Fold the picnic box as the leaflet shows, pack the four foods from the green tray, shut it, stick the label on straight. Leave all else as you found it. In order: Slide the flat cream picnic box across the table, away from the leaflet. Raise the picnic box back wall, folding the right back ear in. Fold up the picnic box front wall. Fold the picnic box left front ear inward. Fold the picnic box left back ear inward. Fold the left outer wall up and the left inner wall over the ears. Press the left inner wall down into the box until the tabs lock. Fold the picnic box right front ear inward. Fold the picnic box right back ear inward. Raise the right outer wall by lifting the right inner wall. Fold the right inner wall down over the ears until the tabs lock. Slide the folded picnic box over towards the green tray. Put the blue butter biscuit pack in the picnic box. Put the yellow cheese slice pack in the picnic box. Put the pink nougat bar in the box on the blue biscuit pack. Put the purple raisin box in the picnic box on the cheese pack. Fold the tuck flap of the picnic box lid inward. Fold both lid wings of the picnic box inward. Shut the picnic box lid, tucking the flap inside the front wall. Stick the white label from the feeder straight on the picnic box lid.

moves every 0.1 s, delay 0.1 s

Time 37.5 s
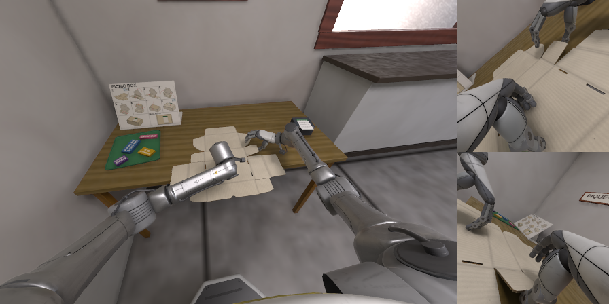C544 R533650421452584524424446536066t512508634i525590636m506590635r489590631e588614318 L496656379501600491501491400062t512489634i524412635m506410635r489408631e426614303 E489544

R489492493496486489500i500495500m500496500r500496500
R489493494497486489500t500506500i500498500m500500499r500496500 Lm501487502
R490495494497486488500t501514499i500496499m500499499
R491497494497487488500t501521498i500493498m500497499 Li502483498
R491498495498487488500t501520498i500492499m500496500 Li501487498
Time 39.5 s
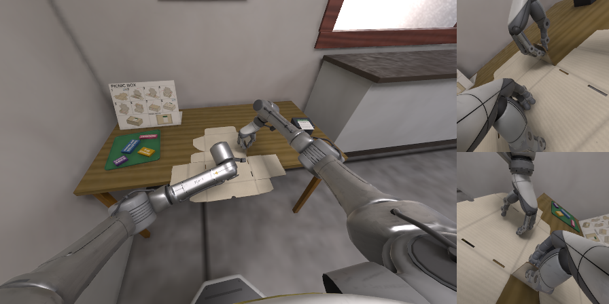C544 R524646412504600501401504485000t518543631i524558633m506559633r489560632e573592337 L496656379500600492501492400065t512490634i524406635m507410635r489408631e427614302 E489544

R499500477504506495500t500513495i500492497m500497499r500497499 Li499515500
R497504474506509494500t501514495m500496499r500496498 Lm501480502
R496508474506512494500t501514495i499492497
R494511476506514497500t501515495r500498499 Li500508500
R494514479507516500500t501516494 Lm500480502
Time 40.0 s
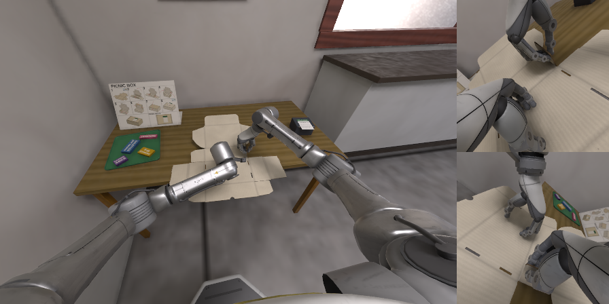C544 R523646401514599509401514499000t517542632i524556633m507558634r489558631e586601328 L496656379500600491501491400061t512490634i524416635m507410635r489408631e427614302 E489544

R495517482508516502500t501516494 Li501500500
R497519485509515506500t501515494i499492497r500498499 Li501499500m500480502
R498520488509511508500t501515494 Li501497500
R499520492506506506500t501515494 Li501496501
R500520496504503503500t501515495r500499500 Li501494501m499481503
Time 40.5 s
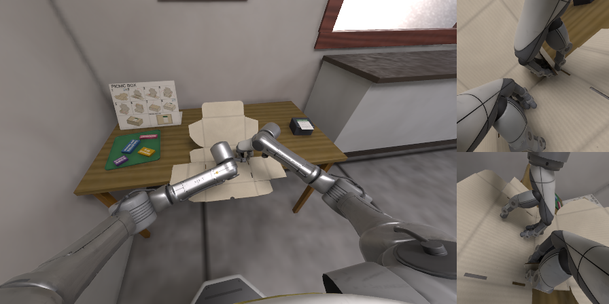C544 R521652394511597521404505527000t518543632i524557634m507558634r489558631e594615313 L496656379500600491501491400061t512489634i524417635m507408635r489408631e427614303 E489544

R500520499t501514495i498490496 Li501493501
R501519501t501514495m500496499 Li501492501m499482503
R501516502t501513495i499490496r500498499 Li502491500
R502517502t501513495 Li502490500m499484503
Rt501513495r500498499 Li501491500
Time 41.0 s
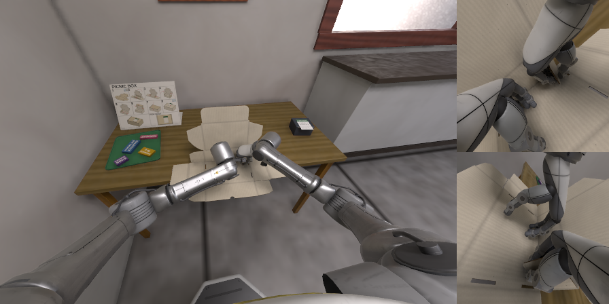C544 R520657394508596526404500529000t518543632i524557634m507557634r489557631e594620310 L496656379500600491500491400063t512489634i525413636m507406635r489408631e427614304 E489544

Rt501514495 Li501492500m499485503
R503517501t501514494
Rt501514494 Lm499486502
Rt501514495m499497499 L496516500i500493499
Rt501515495 L496512499m499487503
Rt501515495 L495506497494500500500
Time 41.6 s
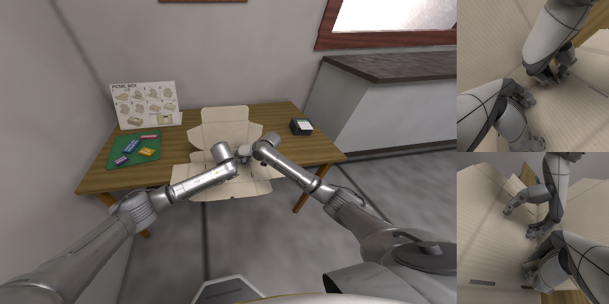C544 R520657394508596526404500530000t517542632i524556633m506555634r489555630e594620309 L496656379500600491500491400067t512489634i526406635m507406635r489408631e427614304 E489544

Rt501515495 L494496495495501500500i499501500m498489503
Rt501515495 L492488493498501500500t499504500i499500501m498486501r500496500e488496501
Rt501515494i498493498 L490482489504502500500t499505500i500500501m499495499r500495500
Rt501516494 L489480483510502499500m501507498
Rt501516494 L488484478514502499500i500501500m501511498
